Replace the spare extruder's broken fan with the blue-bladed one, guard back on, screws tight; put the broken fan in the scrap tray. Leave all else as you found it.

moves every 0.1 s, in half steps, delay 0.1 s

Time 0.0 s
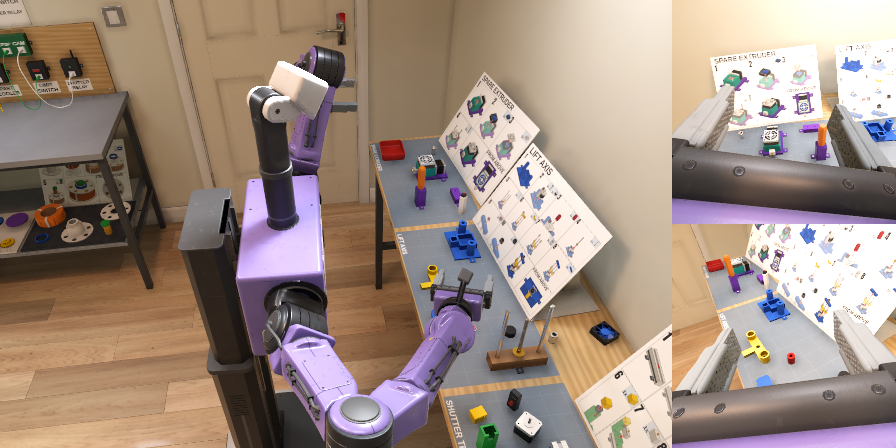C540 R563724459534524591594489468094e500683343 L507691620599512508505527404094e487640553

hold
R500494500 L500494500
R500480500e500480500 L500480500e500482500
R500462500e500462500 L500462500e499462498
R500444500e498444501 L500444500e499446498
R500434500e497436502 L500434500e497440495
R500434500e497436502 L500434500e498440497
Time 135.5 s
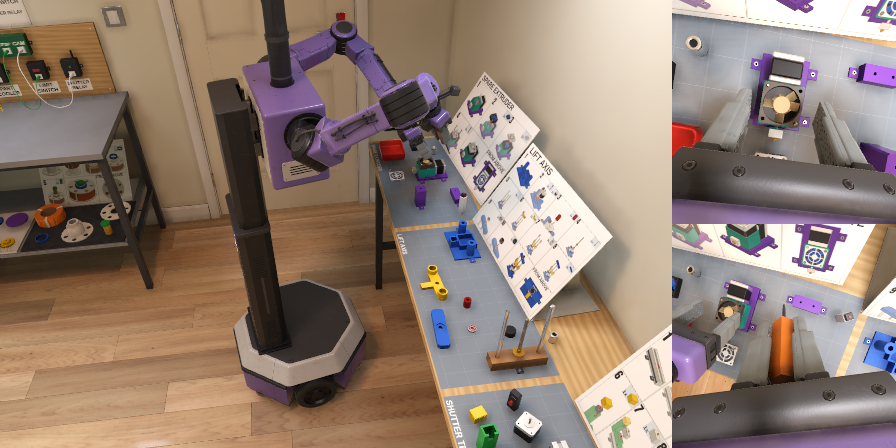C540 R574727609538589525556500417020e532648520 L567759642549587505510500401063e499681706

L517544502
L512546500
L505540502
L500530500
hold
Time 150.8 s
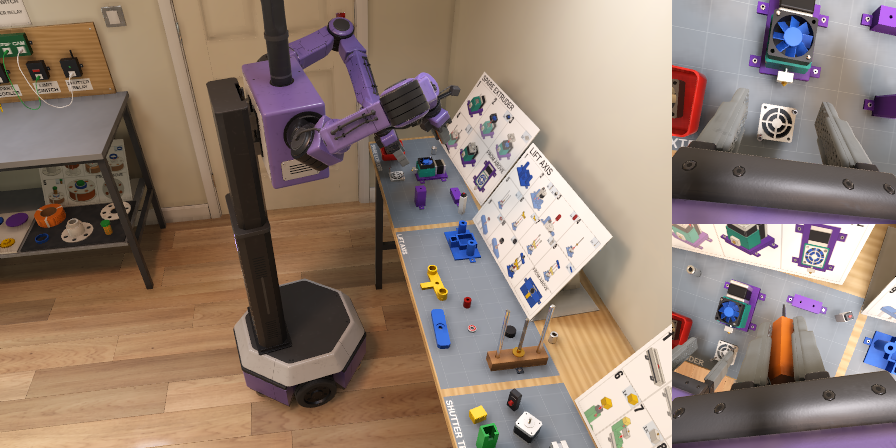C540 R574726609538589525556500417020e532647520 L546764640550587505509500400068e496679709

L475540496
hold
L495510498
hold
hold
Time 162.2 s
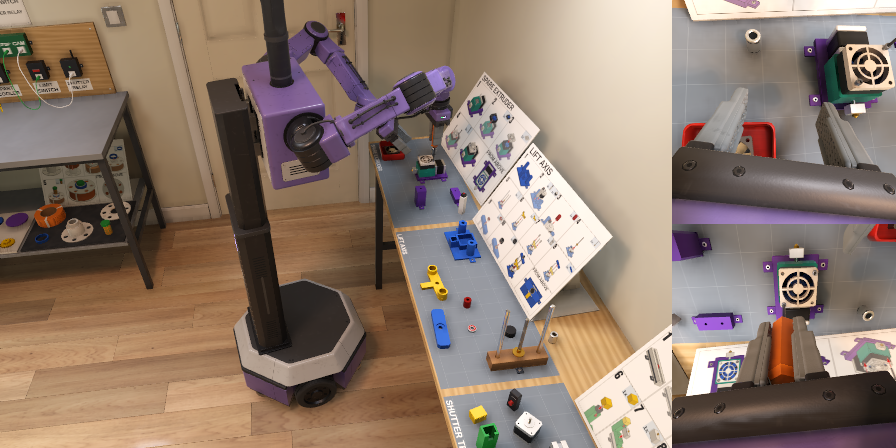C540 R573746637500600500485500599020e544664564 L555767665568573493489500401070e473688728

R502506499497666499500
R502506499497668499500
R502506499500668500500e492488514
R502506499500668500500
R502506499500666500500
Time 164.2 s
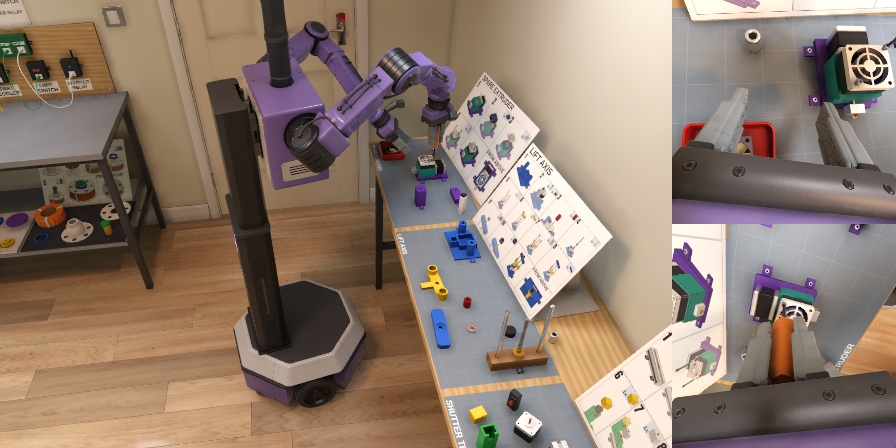C540 R573747637500600500410500457020e533653575 L555767665568573493489500401070e473688728

R500504500500656500500e491496512
R500496500500606500500
R500488500500540500500
R500486500500462500500
R500488500500400500500
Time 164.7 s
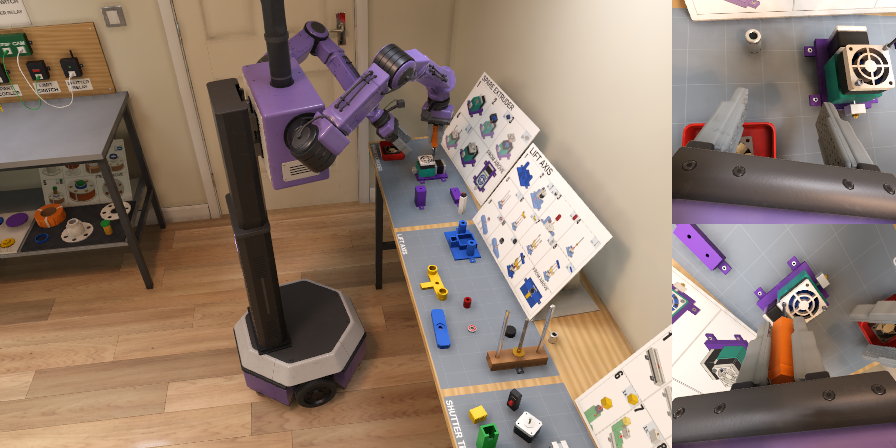C540 R573746638500600500409500540020e531651577 L555767665567573493489500401070e473688728

R501494497500362500500
R501498497500344500500
R502498499500338500500 L502500499
R500500500500336500500
R500500500500334500500e518516483
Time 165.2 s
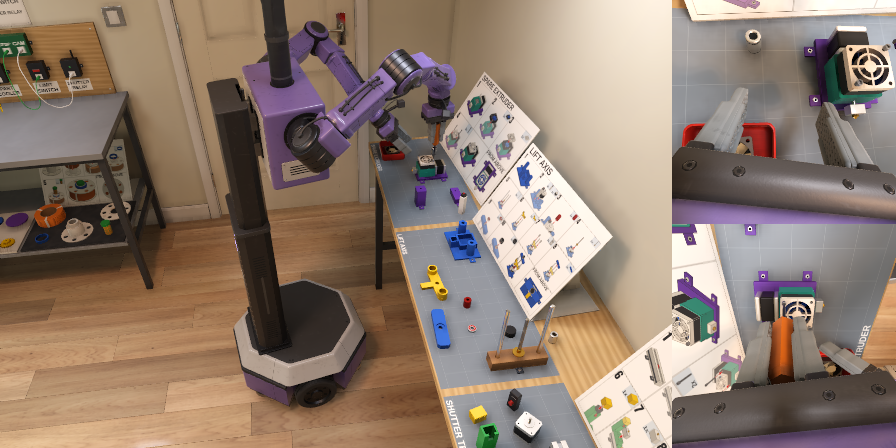C540 R573745637500600500408500461020e535654572 L555767665567573493489500401070e473688728

R500500500500334500500
R501500502502332499500 L498500501
R501502502502334499500
R500502500502334499500e515516485
R500502500500334500500
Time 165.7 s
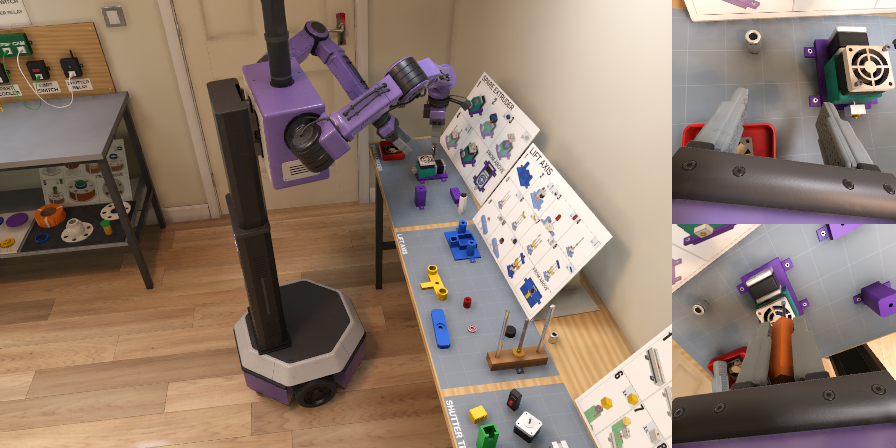C540 R573745637500600500494500400020e539657568 L555767665568573493489500401070e473688728

R500500500500334500500
R498500501500334500500
R500500500500332500500e509512491
R500502500500332500500
R500500500500332500500
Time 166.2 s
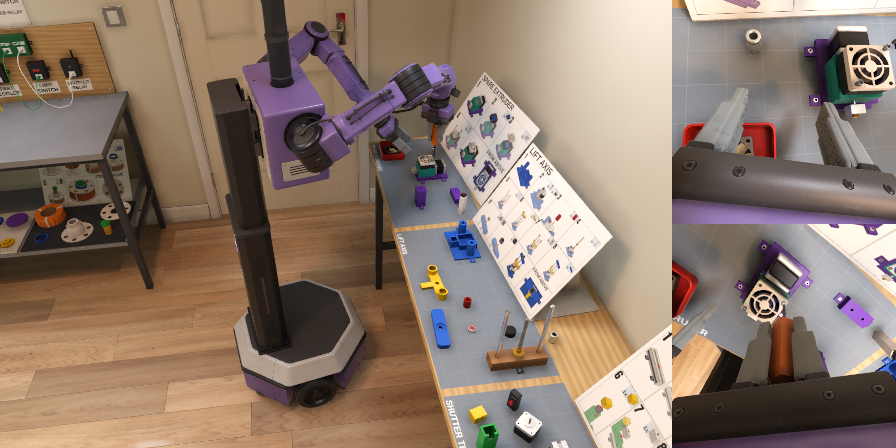C540 R573745638500600500587500450020e541660566 L555767665567573493489500401070e473688728

R500502500500334500500
R500500500500334500500
R499502498500334500500e506508494
R500500500501334502500
R499502498500334500500
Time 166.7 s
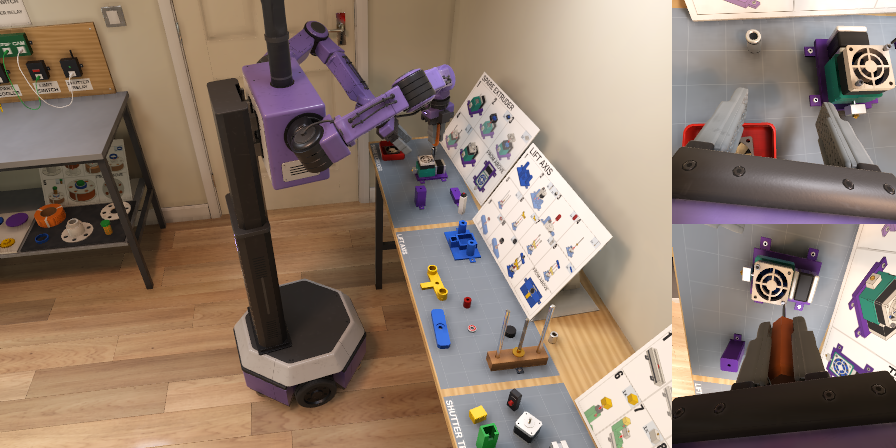C540 R573745638500600500583500556020e543663564 L555767665567573493489500401070e472688728

R500502500500332500500
R500502500500340500500
R500500500500382500500
hold
R500500500500470500500
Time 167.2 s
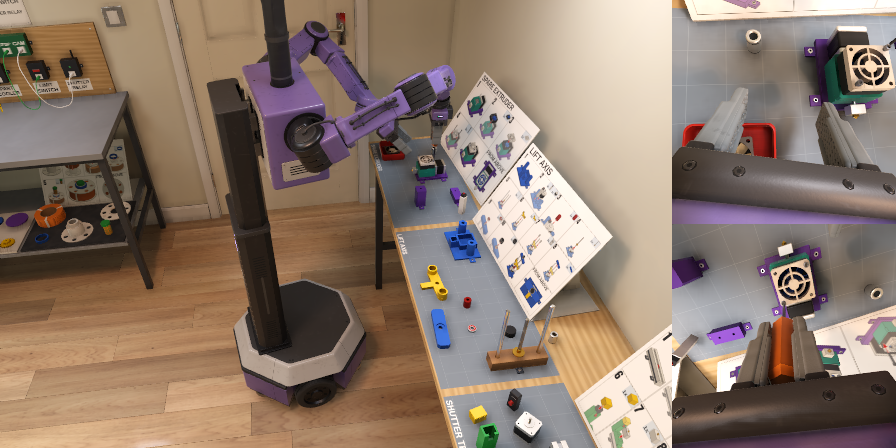C540 R573746638500600500492500600020e544665563 L555767665567573493489500401070e473688728

hold
hold
hold
hold
R497504499
R497510499500502500500
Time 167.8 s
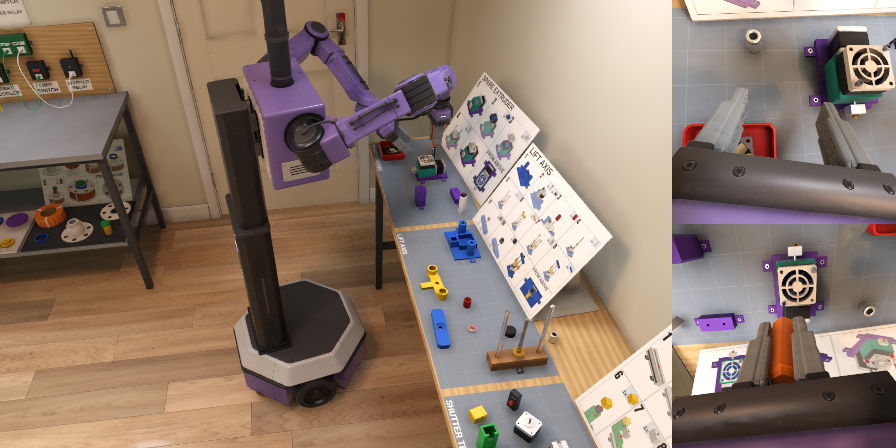C540 R573746638500600500479500598020e544665563 L555767665567573493489500401070e473688728

R497510499500512500500
R500508500500528500500
R500506500500570500500e497494506
R500506500500610500500
R500506500500644500500
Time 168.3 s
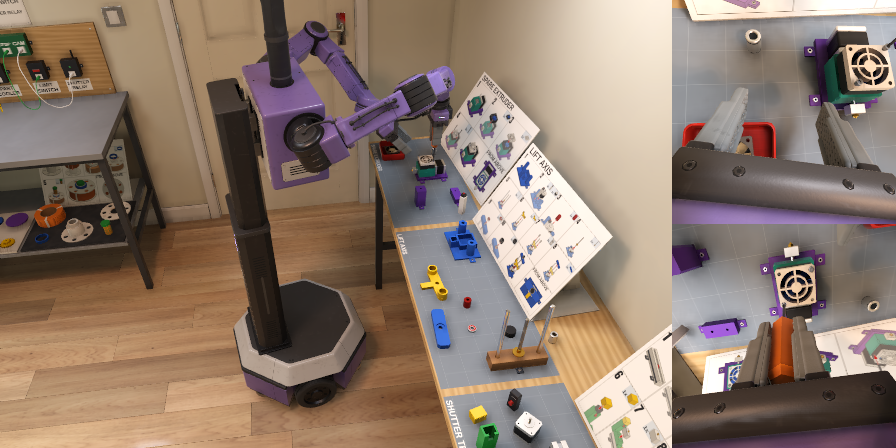C540 R573747637500600500492500600020e544665563 L555767665568573493489500401070e473688728

R502506499500658500500
R502506499500666500500
R502506499498666501500e492490511
R502506499498668501500
R502506499498668501500
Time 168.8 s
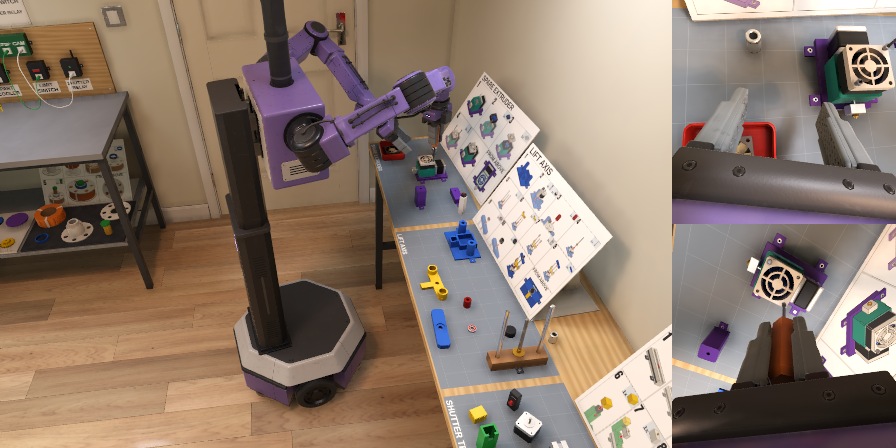C540 R573747638500600500580500560020e543663564 L555767665568573493489500401070e473688728

R502506499499668498500
R502506499499668498500
R502506499500668500500e491488512
R502506499500668500500
R502506499498668501500
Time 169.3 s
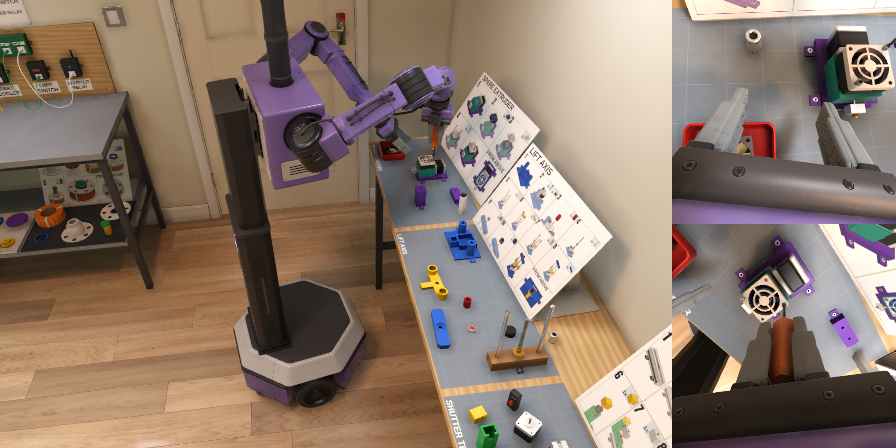C540 R573747638500600500590500455020e542661566 L555767665568573493489500401070e473688728

R500506500498668501500
R500506500498668501500
R500506500498668501500e485484518
R499506498498668501500
R499506498498668501500
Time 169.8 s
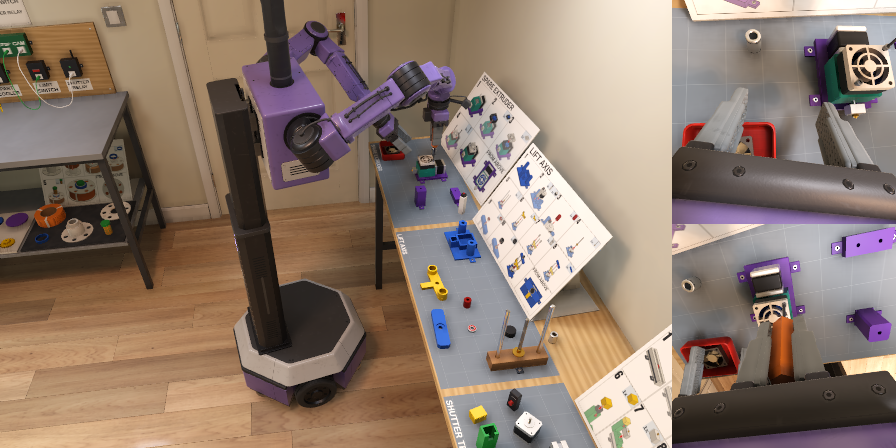C540 R573747637500600500500500400020e540658568 L555767665568573493489500401070e473688728

R500506500498668501500
R500506500498668501500e479482523
R500506500498668501500
R500506500498668501500
R500506500498668501500
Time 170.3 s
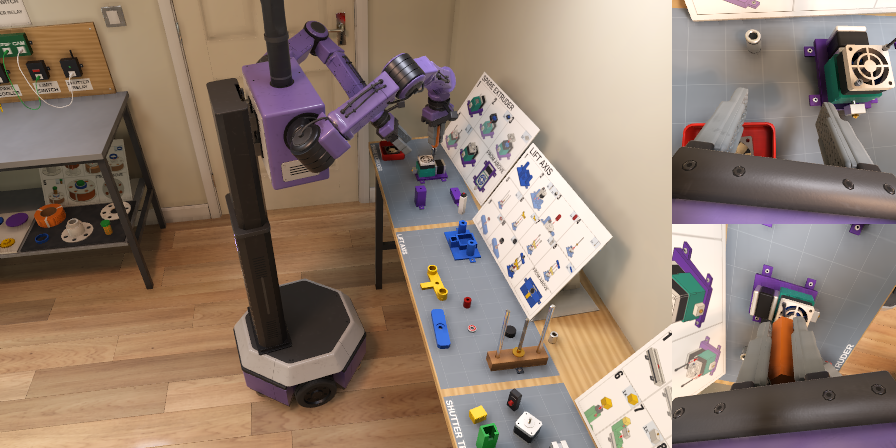C540 R573747637500600501410500456020e536655572 L555767665568573493489500401070e473688728

R500504500498658501500
R500496500
R500486500499542498500
R500484500500462500500
R500484500500400500500e507500484
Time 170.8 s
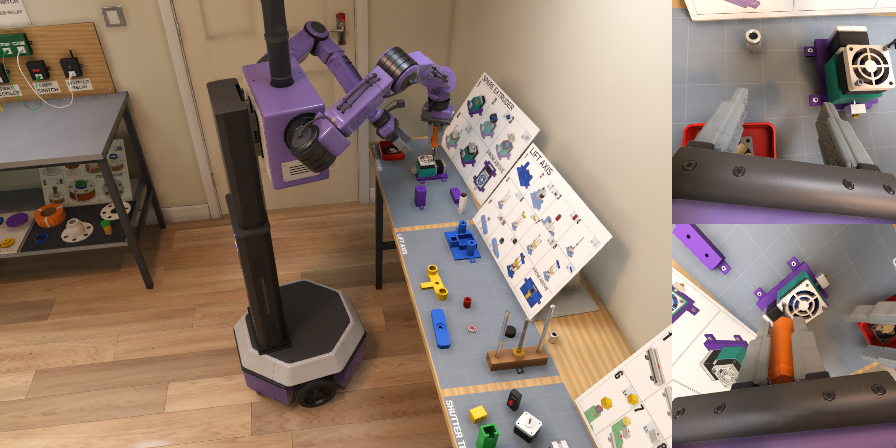C540 R573747637500600500408500540020e533652575 L555767665567573493489500401070e473688728

R499484498502362499500
R501484497502344499500 L498498497
R499484498502338499500
R501486497502334499500
R498492497500334500500e514512481
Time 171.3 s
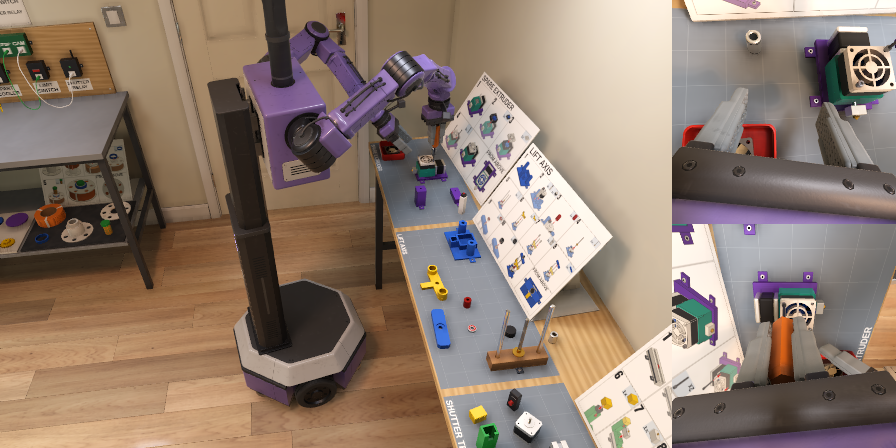C540 R573746638500600500408500461020e536654571 L555767665567574492489500401070e473688728

R499504498500334500500
R500504500500334500500
R499504503500334500500
R498502501500334500500
R498502501500334500500e510514490
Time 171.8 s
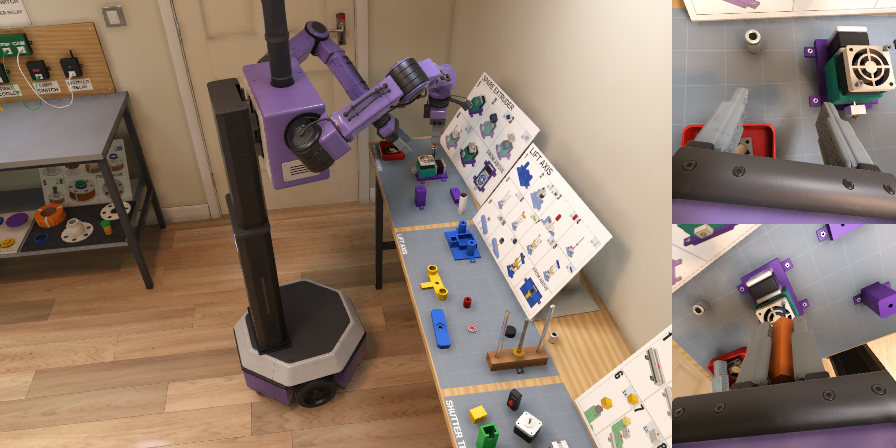C540 R573745637500600500494500400020e539657568 L555767665567573492489500401070e473688728

R500502500502334499500
R500502500502332499500
R500502500500332500500
R498500501500332500500
R498500501500334500500
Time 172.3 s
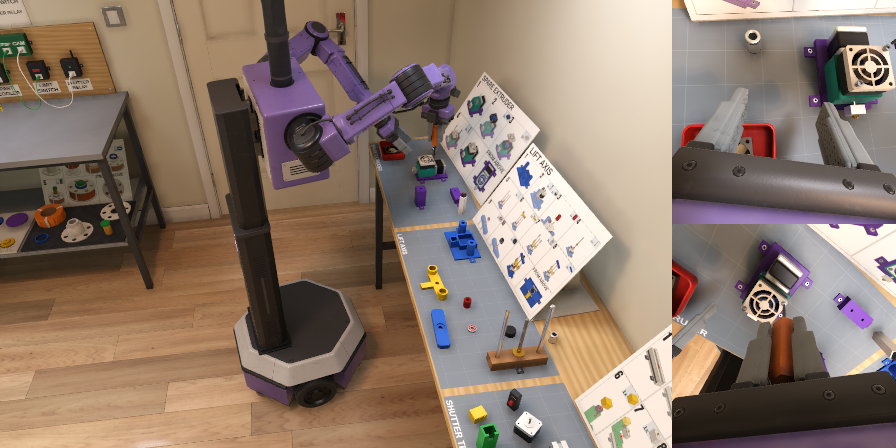C540 R573745637500600500587500451020e541660566 L555767665567573493489500401070e473688728

R498500501500334500500e506510494
R499502498500334500500
R499500498500334500500
R499502498500334500500
R500502500500332500500
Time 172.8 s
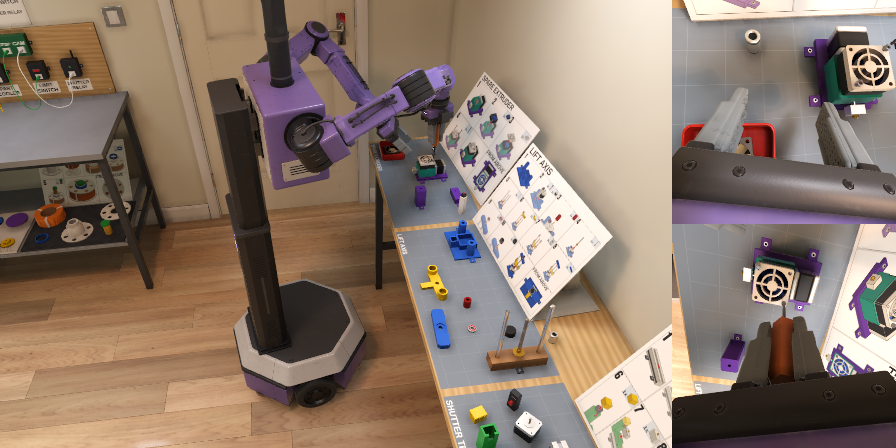C540 R573745638500600500583500556020e543663564 L555767665567573493489500401070e473688728

R500502500500332500500e503508498
R500500500500342500500
R500500500500382500500
hold
hold
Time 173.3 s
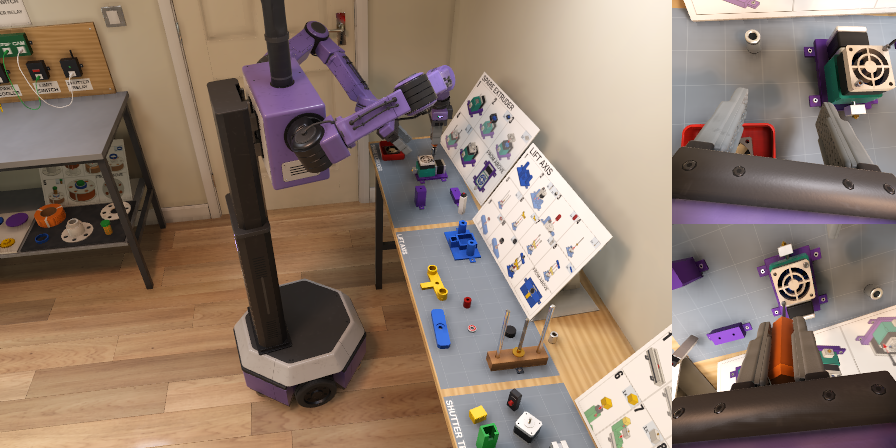C540 R573746638500600500492500600020e544664563 L555767665567573493489500401070e473688728

hold
R500500500500496500500
hold
hold
hold
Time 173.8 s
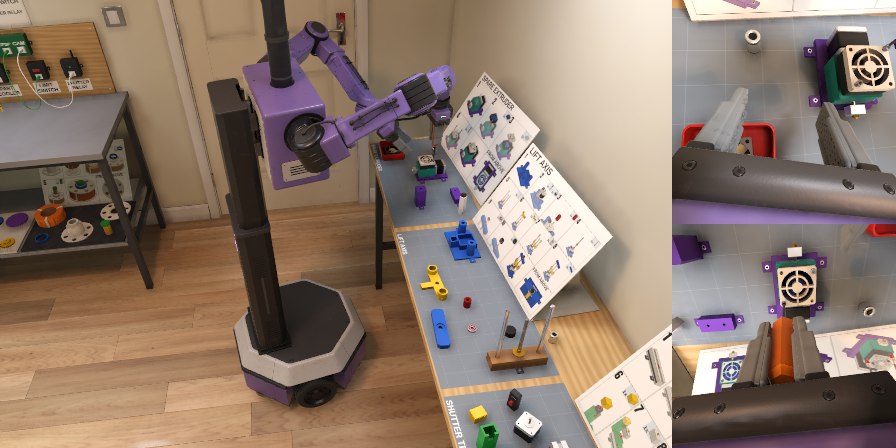C540 R573746638500600500479500598020e544665563 L555767665567573493489500401070e473688728

R499504498
R499510498500502500500
R499510498500512500500
R500508500500528500500
R500504500499570498500
R500502500500612500500
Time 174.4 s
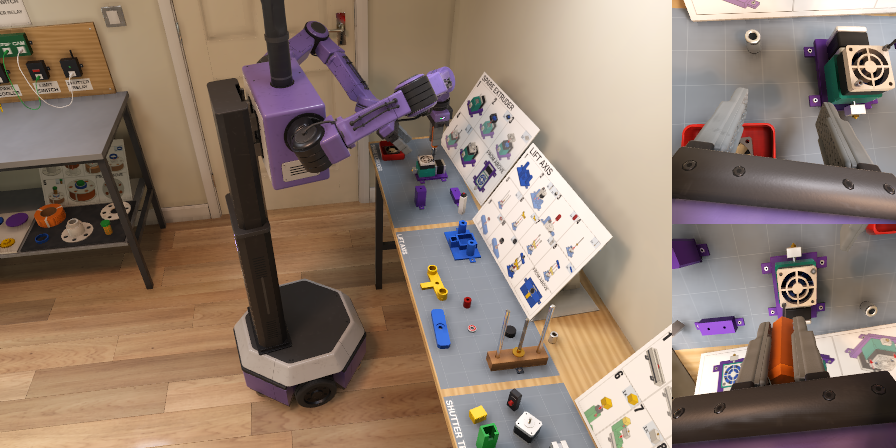C540 R573747637500600500484500599020e544665563 L555767665567573493489500401070e473688728

R500502500500644500500e495490507
R502502499500658500500
R502502499500662500500 L500500500
R502502499498666501500
R502502499498666501500
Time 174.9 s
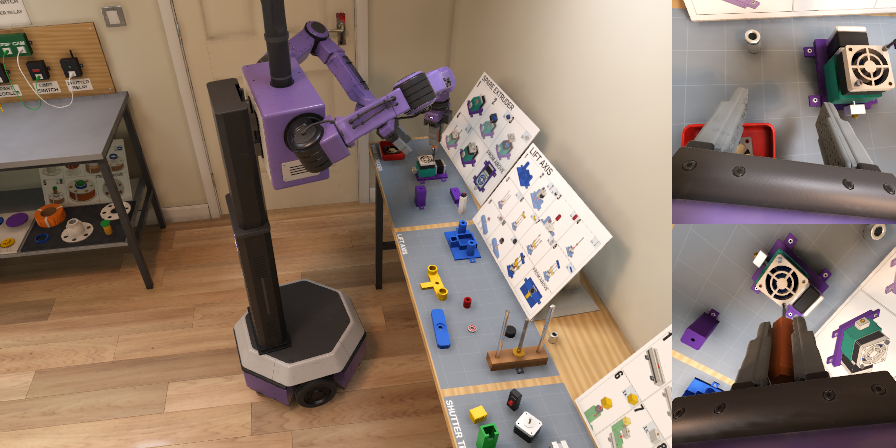C540 R573747638500600500565500576020e543664564 L555767665568573493489500401070e473688728

R502502499498668501500e492490511
R502502499499666498500
R502502499499666498500
R500502500497666499500
R502502499498666501500e489486513
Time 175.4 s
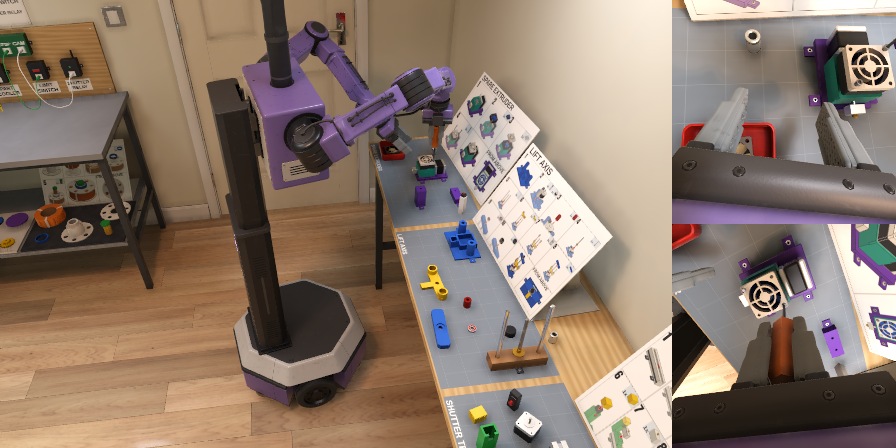C540 R573747638500600500597500476020e542662565 L555767665568573493489500401070e473688728

R502502499498668501500
R501504497499668498500
R499504498499668498500
R499502498497666499500
R500502500498666501500e485484518
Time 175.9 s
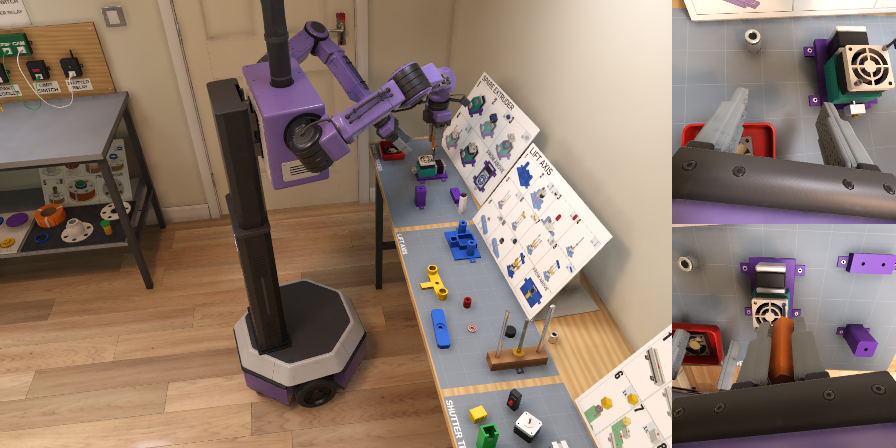C540 R573747637500600501521501402020e540659567 L555767665568573493489500401070e473688728

R502502499498666501500
R500502500498666501500
R499504498498666501500
R499504498498666501500e479482523
R499504498500668500500
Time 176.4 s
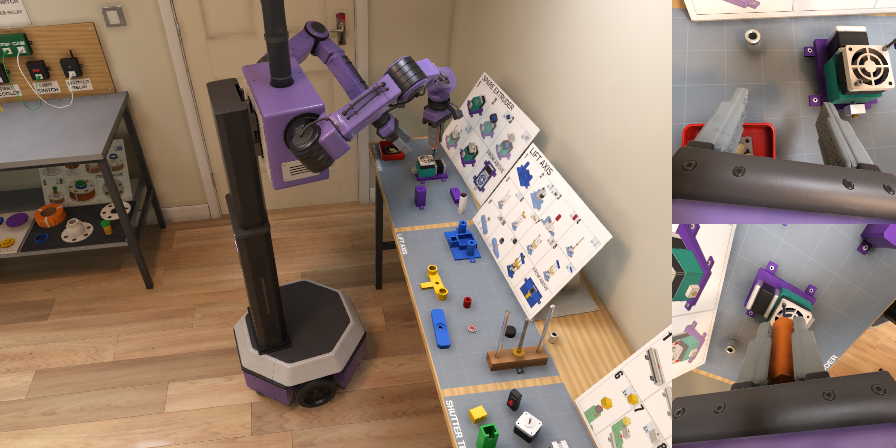C540 R573747637500600500422500438020e538656570 L555767665568573493489500401070e473688728

R500504500498668501500
R500502500497658499500
R500492500
R500484500500540500500
R500482500500460500500
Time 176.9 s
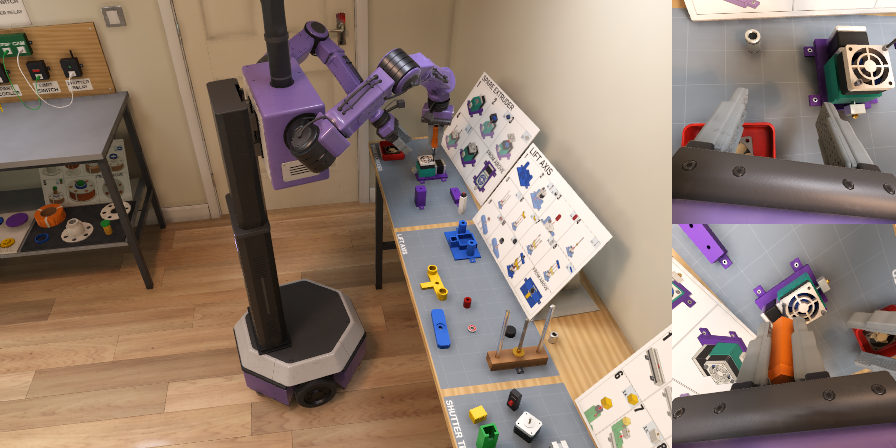C540 R573747637500600500407500536020e534653574 L555767665568573493489500401070e473688728

R501484497500398500500
R499492498500360500500e517510481
R500498500500342500500e519514480
R501500502500338500500
R501500502500334500500
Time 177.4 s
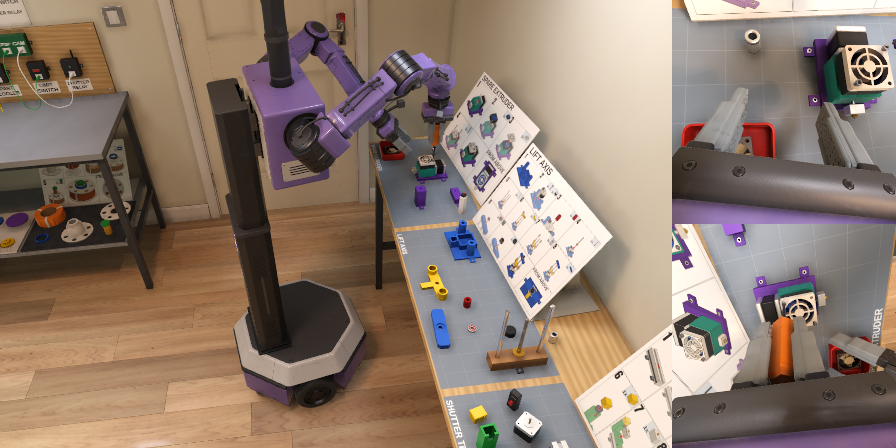C540 R573745637500600500402500481020e535654572 L555767665568573493489500401070e473688728

R500500500500334500500
R500500500502334499500e516516484
R502502499500334500500
R500502500500334500500
R500502500500334500500
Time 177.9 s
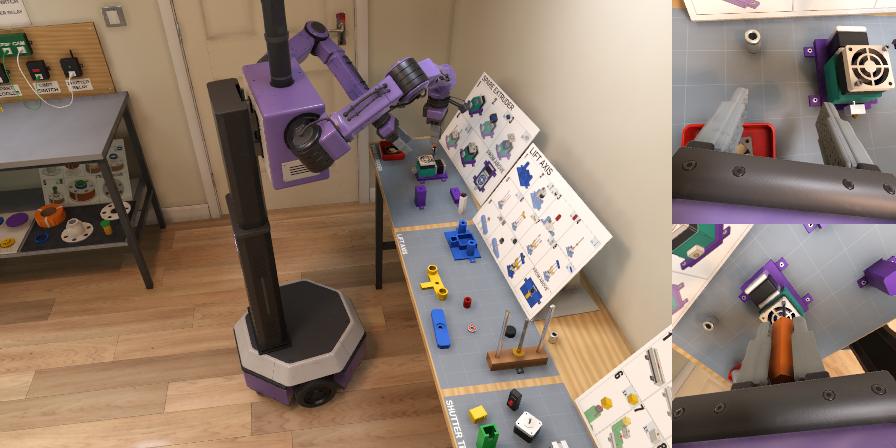C540 R573745637500600500472500404020e539657568 L555767665567573493489500401070e473688728

R500500500500334500500
R500500500502334499500e510512490
R500500500500334500500
R500500500500332500500
R498500501500332500500
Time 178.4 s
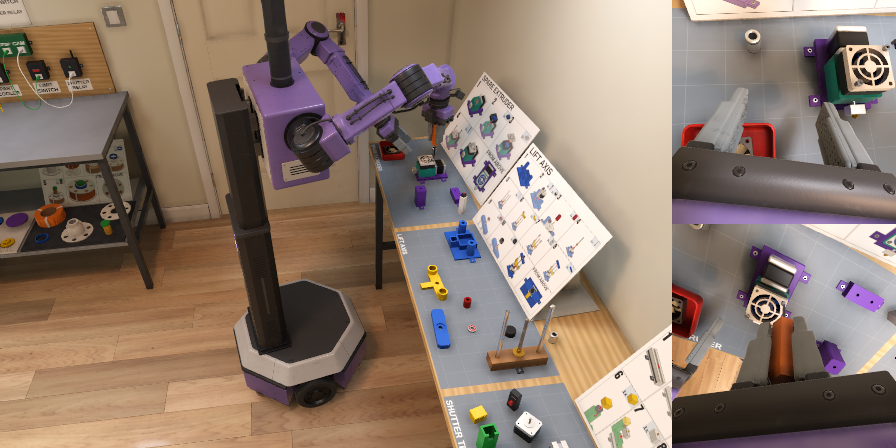C540 R573745637500600500574500432020e541660566 L555767665567573493489500401070e473688728

R500502500501332502500
R499502498501334502500e506510494
R499502498500334500500
R500500500500334500500
R498500501500334500500
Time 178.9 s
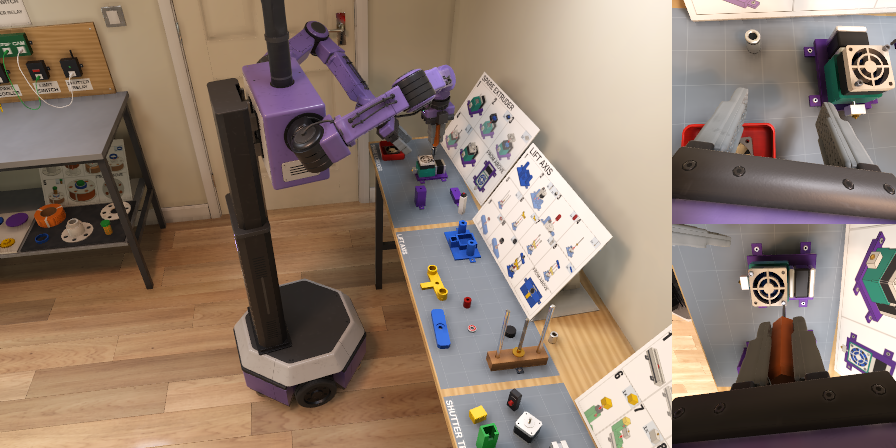C540 R573746637500600500593500537020e543662564 L555767665567573493489500401070e473688728

R500500500500334500500
R499502498500332500500
R499502498500340500500
R499500498500382500500
R500500500500430500500
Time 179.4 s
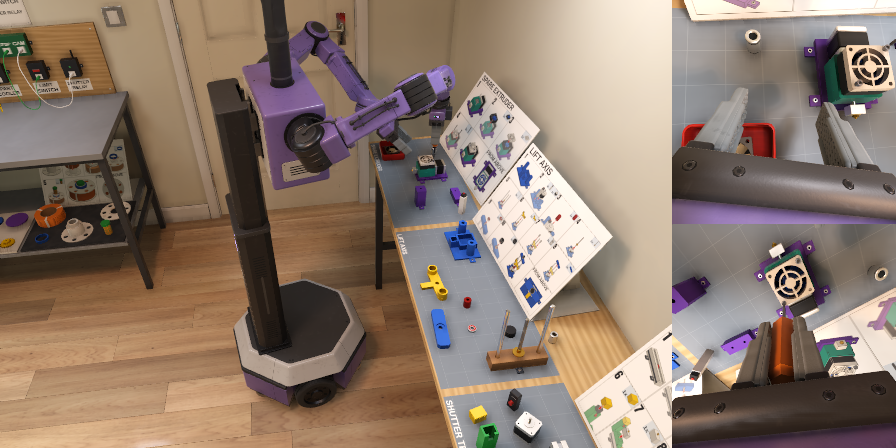C540 R573746637500600500509500600020e544665563 L555767665567573493489500401070e473688728

hold
R500500500
hold
hold
R500506500
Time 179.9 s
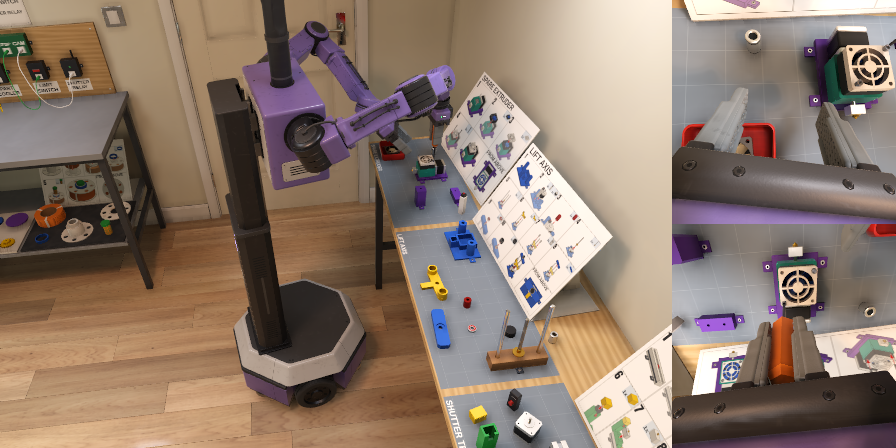C540 R573746637500600500478500598020e544665563 L555767665567573493489500401070e473688728

R500510500500502500500
R500512500500512500500
R500508500500528500500e498496505
R500504500500570500500
R500502500500610500500 L500500500
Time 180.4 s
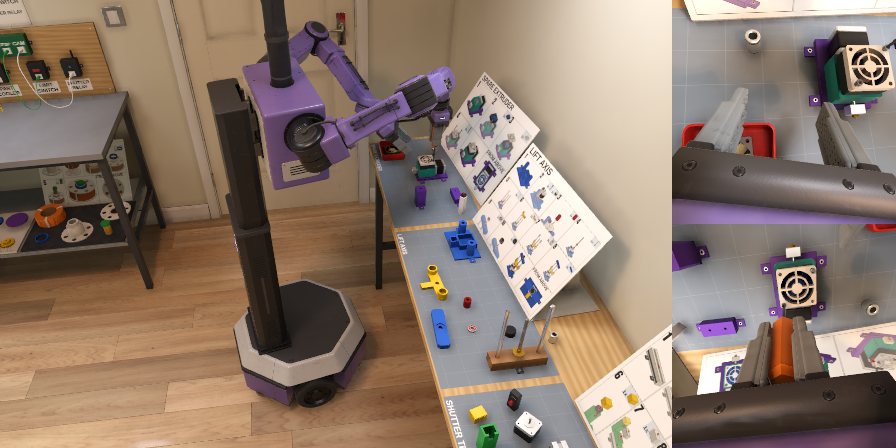C540 R573747637500600500486500599020e544666563 L555767665568573493489500401070e473688728

R500502500500644500500
R500502500500658500500
R500502500500664500500e495492507
R502502499500666500500
R502502499500666500500
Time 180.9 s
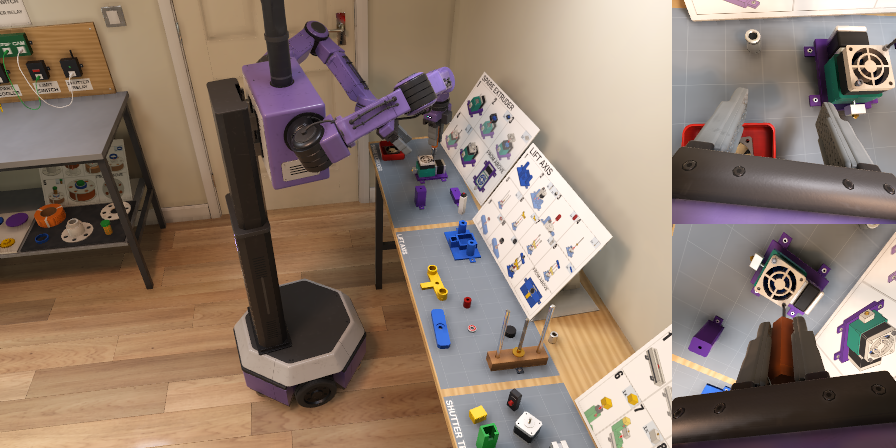C540 R573747638500600500573500569020e544664564 L555767665568573493489500401070e473688728

R502502499498666501500
R502502499498666501500e491488512
R502502499498666501500
R500502500499668498500
R500502500497668499500
